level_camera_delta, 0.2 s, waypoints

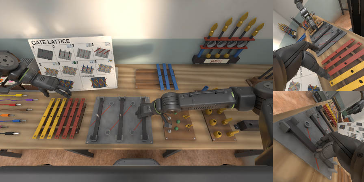R 39 571 238, 1 98 18, -100 1 1, 15, tips 13 25 105, 20 53 106, 5 53 105, -8 36 47, -18 35 42. L -360 450 288, 0 100 0, -100 0 0, 81, tips 13 11 103, 20 -89 104, 5 -90 105, -8 -33 56, -18 -33 50. Base. Head 0 55. Camera 598, 0 82 57, 100 0 0

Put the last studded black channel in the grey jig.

R500505500500500500485t502515495i499492497m500493497r500499501l500500500 Lt500500500i500500500r500500501l500500500
